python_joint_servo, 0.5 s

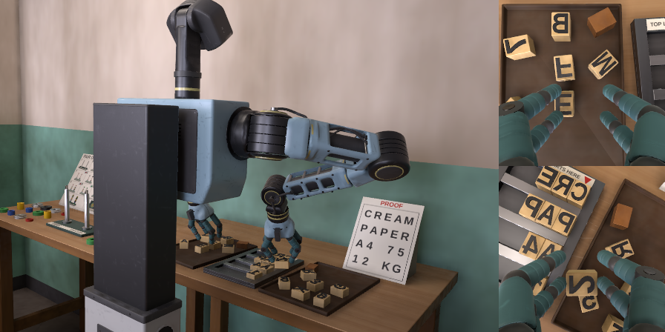R joints 83 47 -123 140 -149 70 -7, 336 -114 80, 40 11 -91, 42 -90 8, 35, tips 19 -26 131, 19 26 131, -19 26 131, -19 -27 131. L joints 93 62 -134 137 -148 59 1, 366 202 67, 40 -4 -92, -9 -100 1, 47, tips 19 32 131, 19 -31 131, -19 -32 131, -19 31 131. Torso joints 787. Base. Camera -718 -772 484, 79 60 -12, 60 -80 4
right.servo_j([1.452, 0.819, -2.140, 2.441, -2.607, 1.229, -0.126])
right.gripper.move(0.035)
right.move_thumb(0.019, -0.026, 0.131)
right.move_index(0.019, 0.026, 0.131)
right.move_middle(-0.019, 0.026, 0.131)
right.move_ring(-0.019, -0.027, 0.131)
left.servo_j([1.625, 1.079, -2.333, 2.393, -2.591, 1.037, 0.020])
left.gripper.move(0.047)
left.move_thumb(0.019, 0.032, 0.131)
left.move_index(0.019, -0.031, 0.131)
left.move_middle(-0.019, -0.032, 0.131)
left.move_ring(-0.019, 0.031, 0.131)
torso.move(0.787)
base.move(0.000, 0.000, 0.000)

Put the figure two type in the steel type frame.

right.servo_j([1.568, 0.579, -2.237, 2.359, -2.462, 0.817, -0.915])
right.move_thumb(0.019, -0.026, 0.132)
right.move_index(0.019, 0.026, 0.132)
right.move_middle(-0.019, 0.023, 0.131)
right.move_ring(-0.019, -0.023, 0.130)
left.servo_j([1.562, 1.556, -2.214, 2.219, -2.025, 0.649, -1.521])
left.move_index(0.019, -0.032, 0.131)
